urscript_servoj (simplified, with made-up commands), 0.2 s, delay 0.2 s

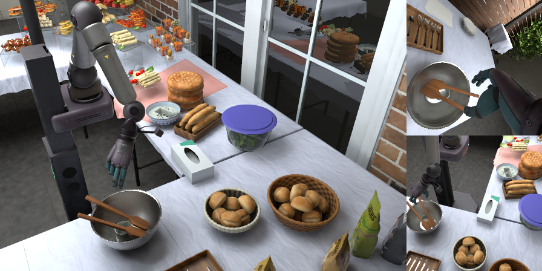R joints 87 35 7 108 -70 42 98, 25 -476 277, -20 15 -97, -61 -80 0, 62, tips 14 9 124, 24 86 126, 6 85 125, -10 41 66, -21 39 60. Torso joints 797. Camera -225 -1435 1128, 43 70 -58, 85 -52 0
servoj([1.5102, 0.6085, 0.1167, 1.8838, -1.2216, 0.7250, 1.7034])
rq_move(91)
set_thumb([0.014, 0.009, 0.124])
set_index([0.024, 0.086, 0.126])
set_middle([0.006, 0.085, 0.125])
set_ring([-0.010, 0.041, 0.066])
set_little([-0.021, 0.039, 0.060])
set_torso([0.797])

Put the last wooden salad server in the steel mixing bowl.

halt
